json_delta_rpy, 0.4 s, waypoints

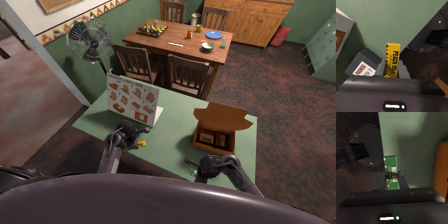R 248 -140 102, 0 0 -100, 97 -26 0, 31. L 358 231 127, 1 0 -100, -95 -31 -1, 33. Base. Camera 122 10 850, 56 7 -82, 13 -99 0

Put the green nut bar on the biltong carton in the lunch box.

{"right": {"position": {"x": -19.7, "y": -29.6, "z": 24.5}, "rotation": {"roll": -0.5, "pitch": 0.4, "yaw": -0.1}, "grip": 0.21}, "left": {"position": {"x": -7.1, "y": 3.9, "z": -0.8}, "rotation": {"roll": 0.1, "pitch": 0.3, "yaw": 0.0}, "grip": 0.22}, "base": {"forward": 0.2, "left": 0.2, "turn_left": 0.0}}
